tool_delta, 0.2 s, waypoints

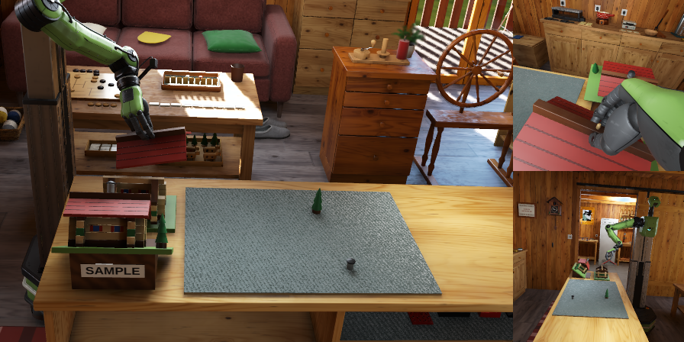R -239 806 1623, 43 90 -3, -6 0 -100, 9, tips 15 36 123, 23 59 125, 6 61 124, -11 43 56. Base. Camera 1036, 4 49 87, 100 -8 0

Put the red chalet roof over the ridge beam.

R487523508497493494491t504515494i498488495m500495498r500500500 B500500500
